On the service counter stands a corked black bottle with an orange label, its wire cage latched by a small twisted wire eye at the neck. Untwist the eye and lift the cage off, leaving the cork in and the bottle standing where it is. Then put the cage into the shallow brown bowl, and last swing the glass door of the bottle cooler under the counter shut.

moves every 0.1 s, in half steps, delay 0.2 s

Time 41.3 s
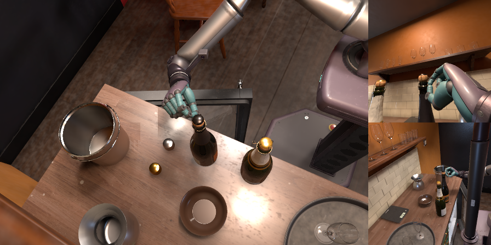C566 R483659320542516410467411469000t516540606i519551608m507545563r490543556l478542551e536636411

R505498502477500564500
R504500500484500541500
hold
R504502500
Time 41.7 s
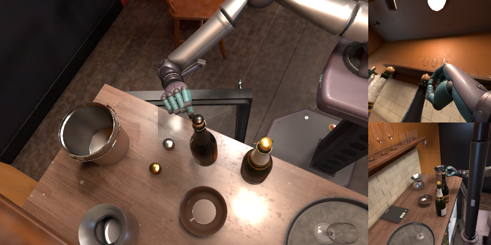C566 R483659320535517408502402482000t516540606i519551608m507545563r490543556l478542551e533643408

hold
hold
hold
Rt503509495i503489493
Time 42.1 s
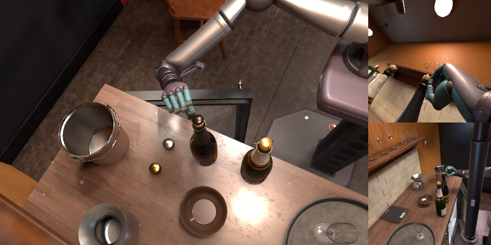C566 R483659320535517408506401485000t516540606i519551608m507545563r490543556l478542551e533644407

Rt499500500i500499500
Rt500498500i500502500
Rt500495500i499504500
Rt501490500i499511499m500499503r500499502l500499501
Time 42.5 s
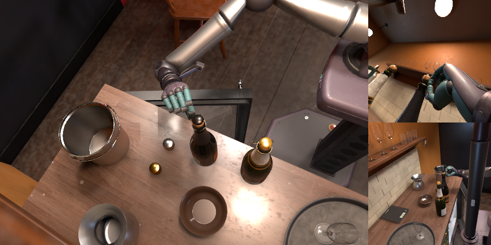C566 R483659320535517408507401485000t516539606i519552609m507545563r490543556l478542551e533644407

Ri499511499m500499507r500497503l500500503
Rt501497501i499507500m500498507r500498506l500499504
Ri500501500m499499507r500499504l501497504
R502498504506500489500m499500505r500500503l501498505
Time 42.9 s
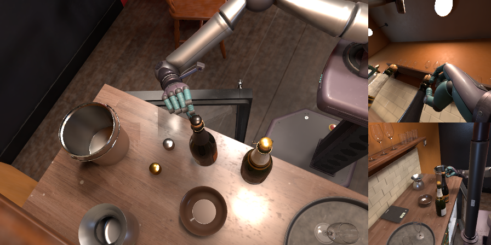C566 R483659320535517408506401484008t517530606i518563608m507544568r490540559l478541553e533644407

R501500506514500469500r500500502
R500500509524500438500r500500502
R501502511537500408500m500500502r500500502l500500502e529444535
R501504511545500384500m500500501r500500502e535422532
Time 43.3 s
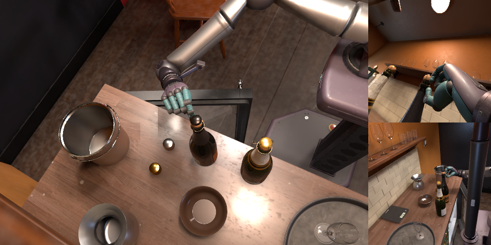C566 R483659321537517409494402479006t517532607i518563608m506543573r490540563l479539558e534642409

R501504511550500371500r500500502e542400524
R500506509552502366500r500500502
R502506508553502363500
R503504507553502363500
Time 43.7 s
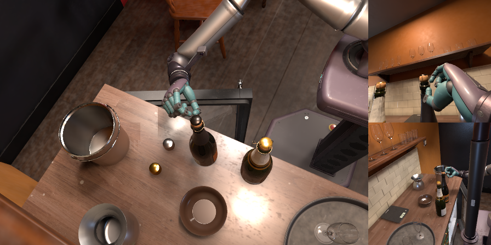C566 R483660322547512413439433458005t517532607i518562608m506543574r490540565l478539560e539629413

R505504506553502363500
R507502506553502363500
R508500503556500364500
R509498500556500364500
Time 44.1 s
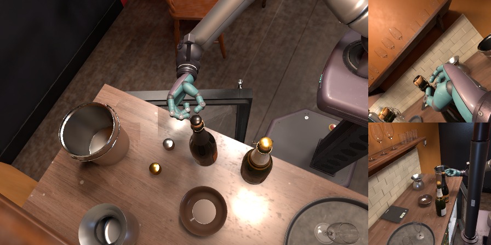C566 R483660323551499414414503449005t517532607i518562608m506543574r490540566l478539560e546610408

R510496498555500362500
R510496498555502362500
R511494495555502362500
R510496493551502373500
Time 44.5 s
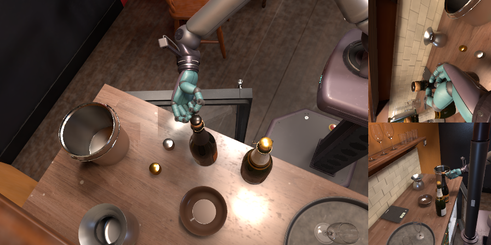C566 R484660323546487412443571459005t517532607i518562608m506543574r490540566l478539560e549598395

R509496491544500391500
R508496494534500420500
R507498497
R506498499510500478500
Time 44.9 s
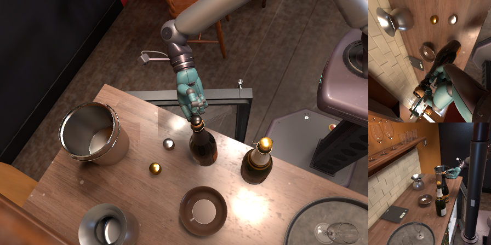C566 R485659321536483408496598480005t517532607i518562608m506543574r490540566l478539560e547597386

hold
hold
hold
hold
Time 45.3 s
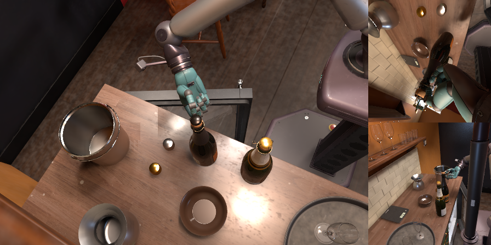C566 R485659321534483408506599484005t517532607i518562608m506543574r490540566l478539560e546598384

Rt500504500i500495500
hold
Rt500504500i500495500
Ri501495500
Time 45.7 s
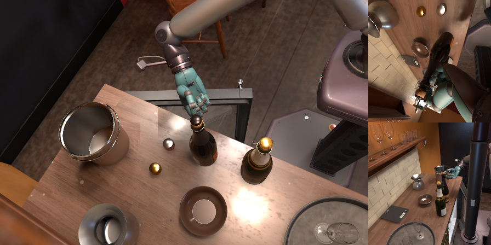C566 R485659321534483408506599484001t517535607i518559608m506543574r490540566l478539560e546598384

Ri501495500
Rt501497500i501495500
Rt501499499i500498499
Rt501507495i501492495m500500498r500500498l501500498
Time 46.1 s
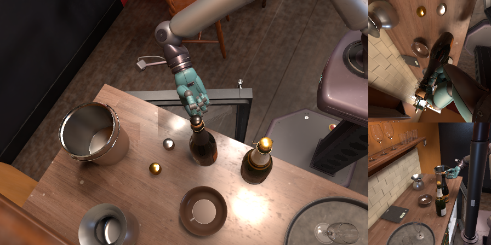C566 R485659321534483408506599484000t517536607i519554608m506543574r490540566l478539560e546598384

R503498501496500506500t502516491i503487491m500500497r500500497l501500497
R503498501491500519500t499499501i500499501m500500501r500500501l501500500e504496500
R502500499484500541500t501505499i501495498m500501501r500500501
R502500499476500562500t502512493i503489492m500501498r500501498l500501499
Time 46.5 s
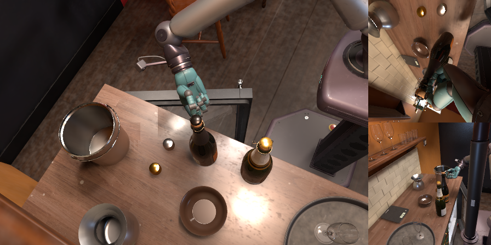C566 R485659321535483408503598483000t518538605i519551607m506543572r490540564l479539558e546598385

R502500499470500578500t503518488i504484487m500500497r500500497l500500497
R502500499467500586500m500500497r500500497
R500500500465500591500t503519488i504483487m500500497r500500497l500500498
R501500497466500593500m500500497l501501498
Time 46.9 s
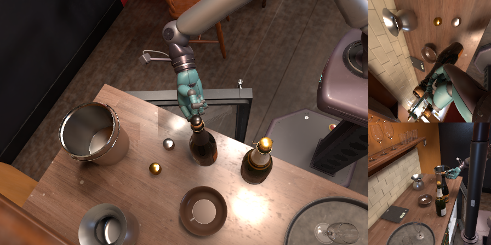C566 R485660321541484410469590469000t518538605i519550607m506543570r490540563l479539556e549596389

R501498497466500593500m500500497r500500497l501501498
R501498497466502593500m500500497r500500497l500501498
R500496500463502592500
R500496500464502594500t502519486i504484488m500500497r500501497l500500498
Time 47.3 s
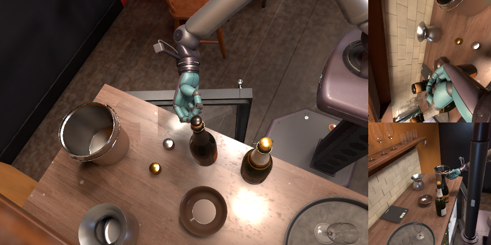C566 R485660321548489413432559456000t518539606i520550606m506544566r490540559l479540554e549599397

R500494500464500594500
R500494500464500594500m500501498l500501498
R500492500464500594500e472574544
R500492500464502594500m500501499r499501499e471578538
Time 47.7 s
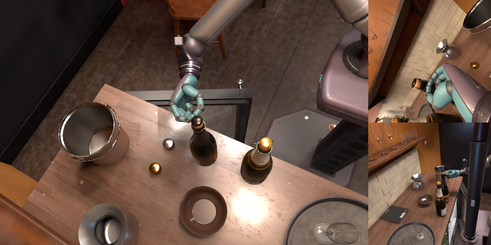C566 R484660321551498414415512449000t518539606i520550606m506544564r491541557l479541552e547608407

R500492500464502594500e470582530
R501492502463502592500e472584524
R501492502463502592500e469586514
R503492501463500592500
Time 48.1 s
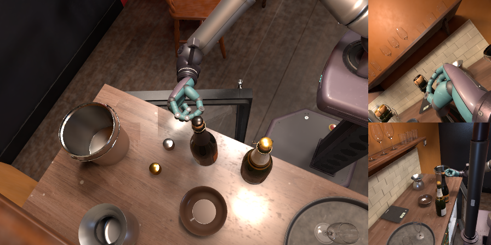C566 R484660320550507414422461452000t518539607i520549606m506545563r490542556l478542551e542620412

R503492501463500592500
R503492501463500592500
R503494501463502592500
R504494500463502592500
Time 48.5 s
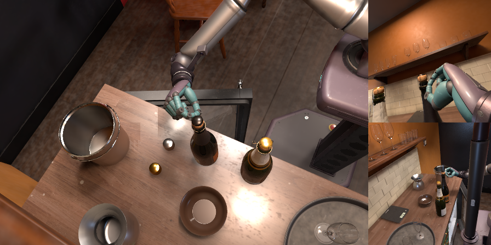C566 R483660320545514412451421463000t518538607i520549606m506545563r490542556l478542551e538633412

R504494500466502584500
R504496500472500573500t502520485i503485489r500501500
R504498500480500551500
hold
